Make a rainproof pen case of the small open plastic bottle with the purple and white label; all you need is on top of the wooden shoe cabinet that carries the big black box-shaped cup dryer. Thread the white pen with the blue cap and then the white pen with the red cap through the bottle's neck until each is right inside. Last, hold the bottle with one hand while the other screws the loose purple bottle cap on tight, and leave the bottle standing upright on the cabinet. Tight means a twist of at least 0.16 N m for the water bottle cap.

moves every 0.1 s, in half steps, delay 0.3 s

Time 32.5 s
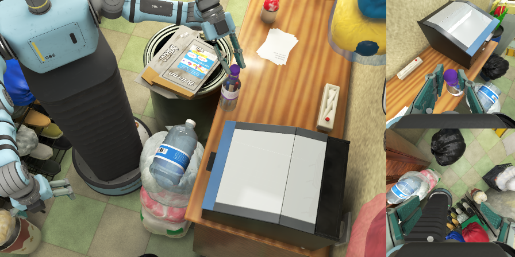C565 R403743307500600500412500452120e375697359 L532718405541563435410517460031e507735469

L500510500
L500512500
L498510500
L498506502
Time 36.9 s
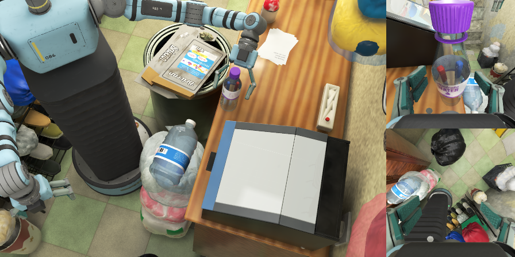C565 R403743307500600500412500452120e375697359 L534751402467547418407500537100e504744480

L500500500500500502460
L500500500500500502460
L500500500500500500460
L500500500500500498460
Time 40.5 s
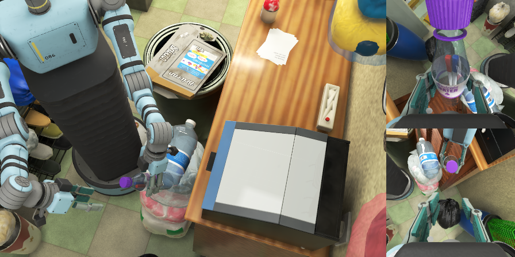C565 R431750311555583513570463438050e375725354 L465781331480592465444518581055e458748406

R520508524476454474500
R518508522478458476500 L500502500
R512508518482468482500
R508506512488478486500
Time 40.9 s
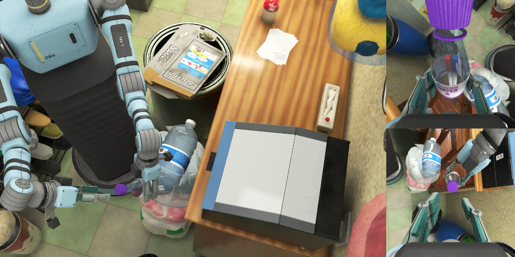C565 R435752316563575520577442473050e374732354 L464782329488593466446523581055e453745403

hold
R500500504
L500500502
hold
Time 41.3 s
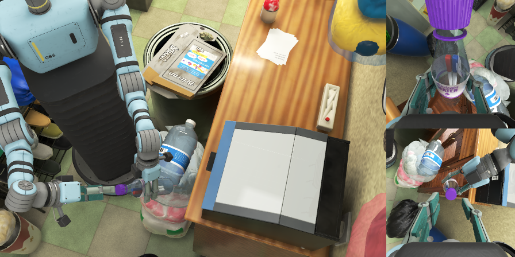C565 R437754319568569525572431497050e373736355 L464783329488593466446522581055e453745403

R502500500
R510508502500498500500
R518518506
R526526510502500502500
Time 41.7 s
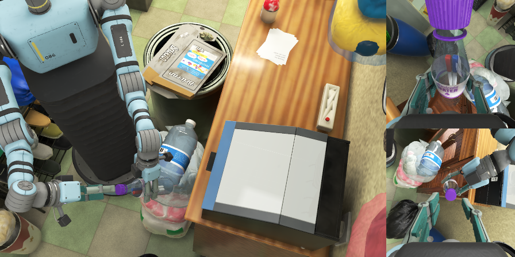C565 R437753319568569525572430497050e373737355 L464783329488593466446522581055e453745403

R532530512
R528526510500500500500
R518516508
R508508504
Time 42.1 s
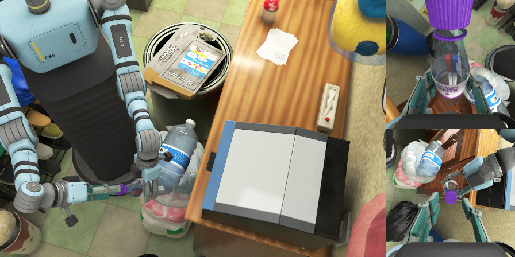C565 R442758321567569527572431497050e375736356 L464783329488593466446522581055e453746403

hold
hold
R500498500500500500460
R500500500500500500460
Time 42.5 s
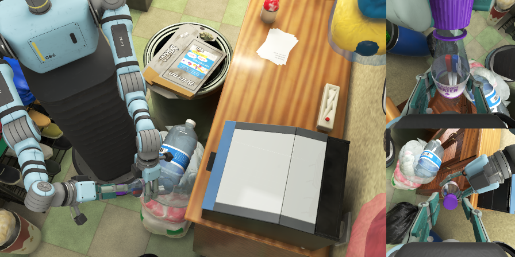C565 R445761322567569527572431497050e377737357 L465783329488593466446522581055e453745403

R500500500500500500460
R500500500500500500463
hold
hold
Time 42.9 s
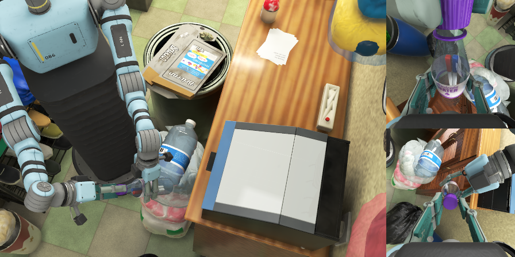C565 R445761322567569527572431497030e378737357 L464783329488593466446522581055e453745403

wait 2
R500498500516516506500
R500498502534534514500
R500500502554556521500
R500500502566570527500
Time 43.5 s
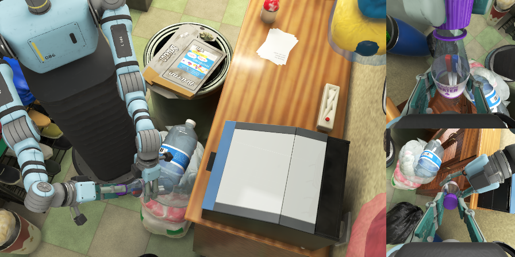C565 R445761322567569527572431497030e377737357 L464783329488593466446522581055e453745403

R500500500576576529500
R500500500578578529500
R500500500576578529500
R500500502574578529500
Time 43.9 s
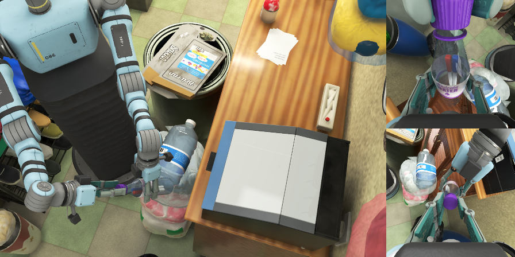C565 R445761322567569526571451449030e378738357 L464783329487593466447522582055e453746403

R500500502576578529500
R500500502578578529500
R500500500576576529500
R500500500576578529500
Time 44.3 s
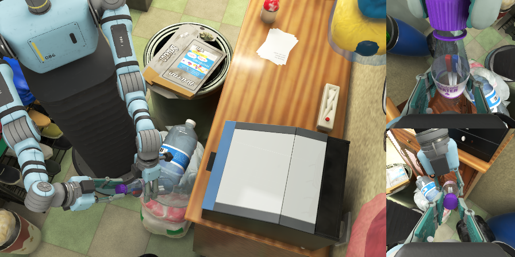C565 R445761322568569526532504405030e377738357 L464783329487593466446522581055e453745403

R500500500576578529500
R500500500576578529500
R500498500576578529500
R500500500576578529500
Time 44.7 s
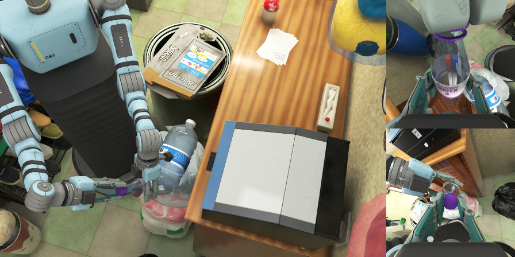C565 R445761322568569526473556422030e377738357 L464783329487593466446522581055e453745403

R500500502578580529500
R500500500576578529500
R500500500576578531500
R500498500576578529500
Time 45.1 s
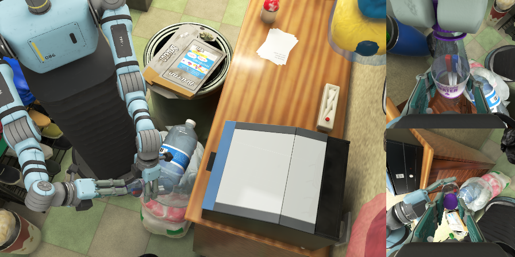C565 R445761322568569526431572488030e378738357 L464783329488593466446522581055e453745403

R500500500572574527500
R500500500564566525500
R500500500552554521500
R500498500542544517500
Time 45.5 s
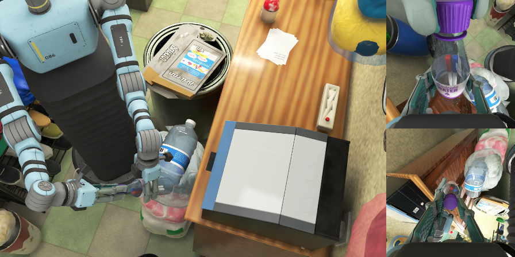C565 R445761322567569526433542561030e378738357 L464783329488593466446522581055e453745403

R500500500532534512500
R500500500526526510500
R500500500520522508500
R500498500516520506500
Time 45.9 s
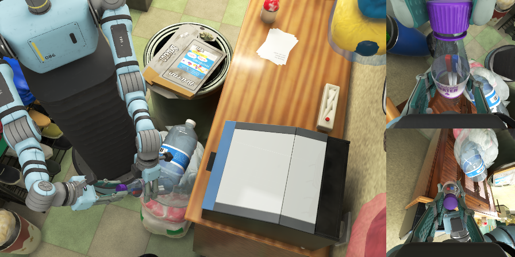C565 R445761322567569526462502592030e378738357 L464783329488593467446522581055e453745403

R500498500512514504500
R500500500508510504500
R500500500506508504500
R500500500506508502500
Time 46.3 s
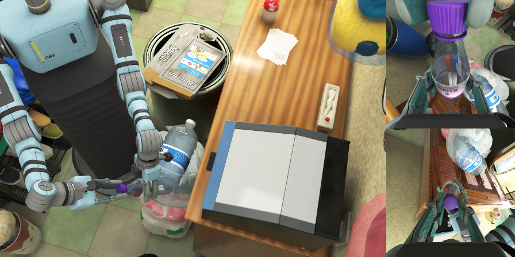C565 R445761322567569526478486596030e378738357 L464783329487593467447522582055e453745403

R500500500506506502500
R500500500506506502500
R500498500506508504500
R500498500506508502500
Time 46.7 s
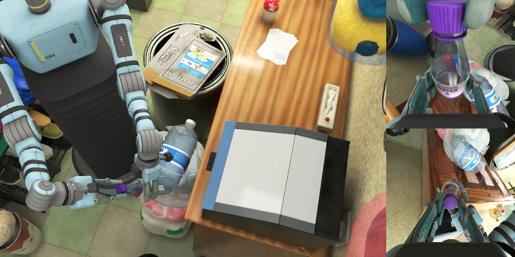C565 R445761322567569526483480597030e378738357 L464783329487593467447522582055e453745403

R500500500500500500500 L500500500500500500500
L500500500
hold
hold
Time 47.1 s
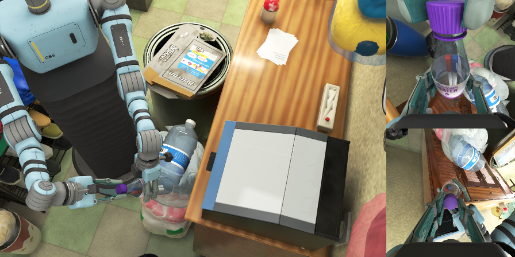C565 R445761322567570526487477596030e378738357 L464783329487594467447521582055e453745403

hold
R500500502500500500525
hold
R498498500
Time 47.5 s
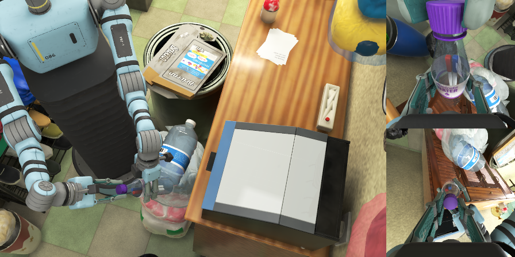C565 R445762322567570526486477596030e378738357 L464783329487594467447521582055e453745403

R498498500
R498498500
R492492498
R484482494 L500498502
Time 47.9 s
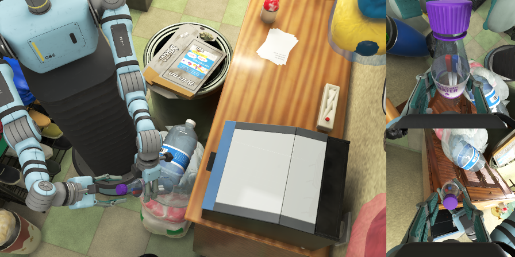C565 R445761322567569526486477596055e378738357 L464783329487594467447521582055e453745403

R468472486 L502488508500500504500
R454468477498502500500 L506474516498498512500
R437474461498508502500 L516450530496498526500
R421484445498516504500 L529426544493496540500
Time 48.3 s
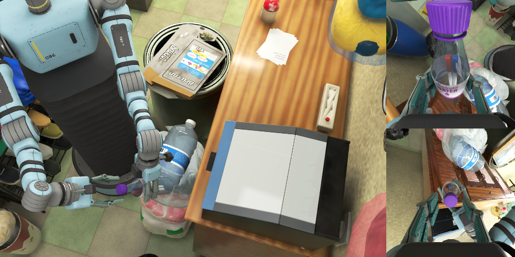C565 R443759321567570526486477596055e377737357 L464783329487593467447521582055e453745403

R409494435498520504500 L545414555487496546500
R399500429498524506500 L557410563481496548500
R395504430498524508500 L565414573479496546500
R401502439496524506500 L569422579479498542500
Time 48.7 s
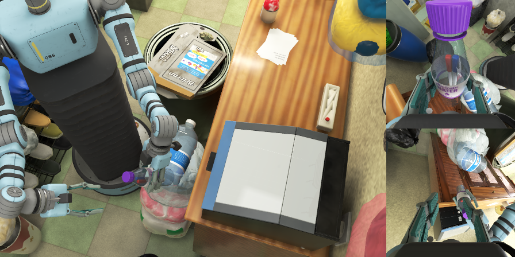C565 R429754312568571520494479598055e370735353 L469770336470587462441515579055e461746406

R421500455496518506500 L573432587479496538500
R444500471498512504500 L575442595482494534500
R474500486498506502500 L575452599484492530500
L579460603486490528500
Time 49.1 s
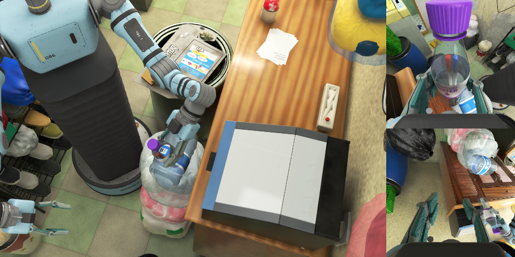C565 R408755298567573507511481597055e357734349 L482753351449568448435509575055e480748418

L583472601490486524500
L585482599492482520500
L591492595496476514500
L595502589498470508500
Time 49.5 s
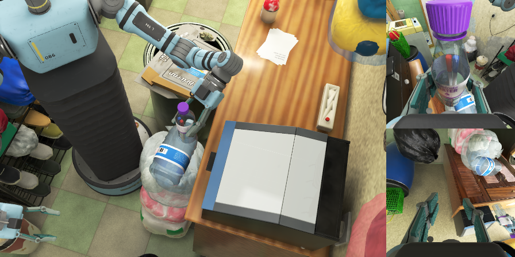C565 R403755295567574504515481597055e353734348 L498744371442551436428504569055e496750439

L599510585502468504500
L599520579504466500500
L583528563506470496500
L563532547506478494500
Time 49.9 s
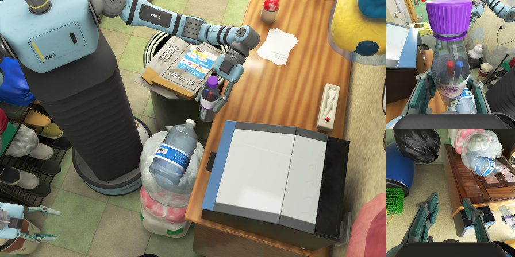C565 R403755295567574504515482597055e353734348 L517743390451544425416499554055e503747463

L536530527504486496500
L516526510
L504518500
L500508500
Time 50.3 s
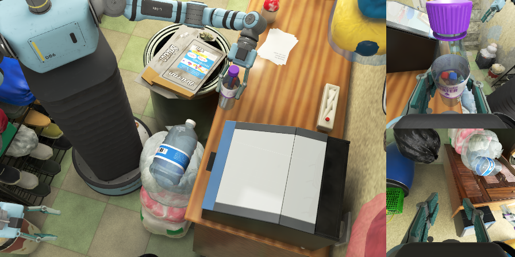C565 R403755295567574504515482597055e353734348 L533748402466546418408499539055e505744478

hold
hold
hold
L500500500
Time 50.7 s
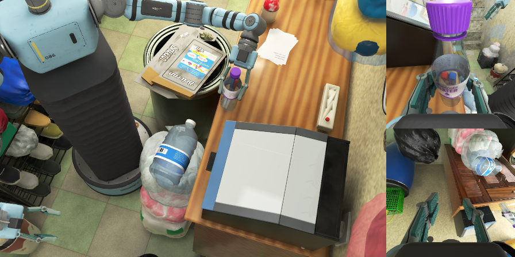C565 R403755295567574504515482597055e353734348 L534752402467547418407500537055e504744480

L498500500500500500540
L498500500500500500540
R498500500 L500500500500500500540
L500500500500500500530
hold
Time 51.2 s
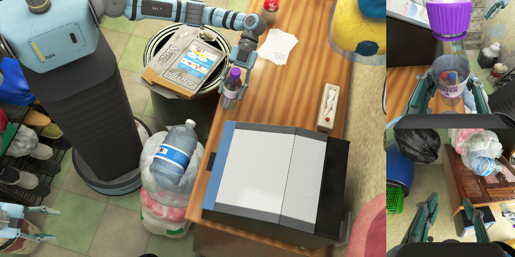C565 R403755295567574504515482597055e353734348 L534752403467547418407500537057e504744480

hold
hold
L500498502
L502490508
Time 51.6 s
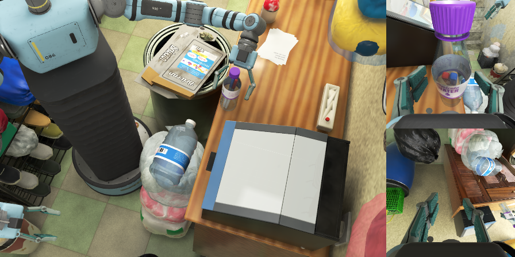C565 R403755295567574504515482597055e353734348 L534752402467547418407500537100e504744480

L506476516
L510460528
L513450538
L517452548
L521466556
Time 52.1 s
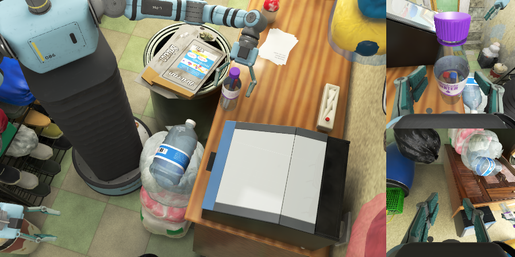C565 R403755295567574504515482597055e353734348 L535748405468547418407500537100e505743481

L519480554
L515492542
L510498526
L504500510
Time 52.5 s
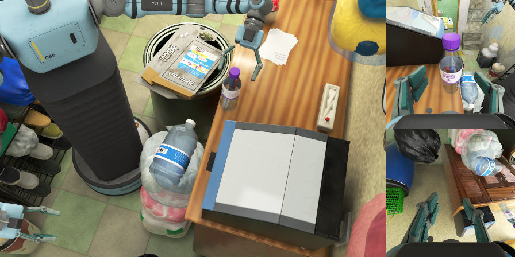C565 R403755295567574504515482597055e353734348 L539740415468547418407500536100e506736483

L500500502
hold
hold
hold
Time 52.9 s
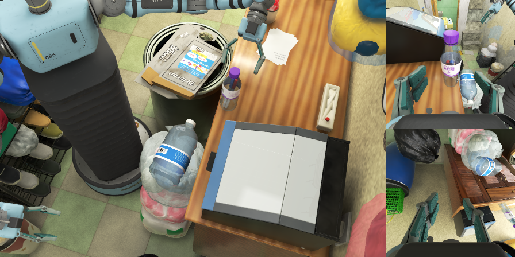C565 R403755295567574504515482597055e353734348 L541739420468547418407500537100e506734485

hold
hold
hold
hold
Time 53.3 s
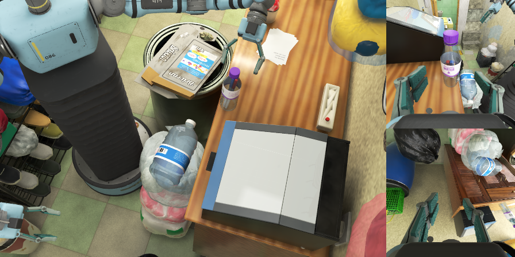C565 R403755295567574504515482597055e353734348 L540739420467547418407500537100e506734485

hold
hold
hold
hold
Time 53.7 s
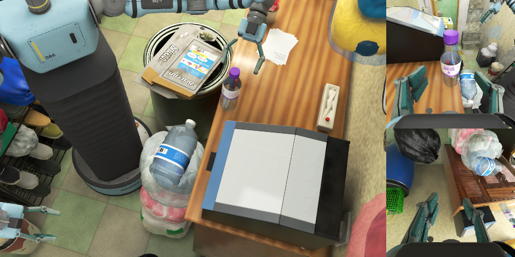C565 R403755295567574504515482597055e353734348 L540739420467547418407500537100e506734485

done
